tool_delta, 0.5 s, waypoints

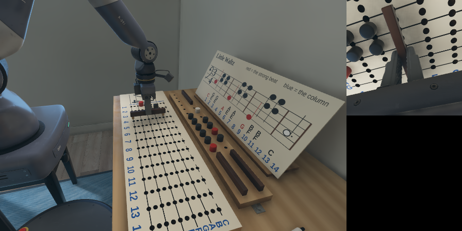R -94 344 624, 0 100 -1, 27 0 -96, 11. Base. Camera 383, 1 50 86, 100 -1 0

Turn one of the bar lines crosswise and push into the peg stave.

R500500519500500500489 B500500500
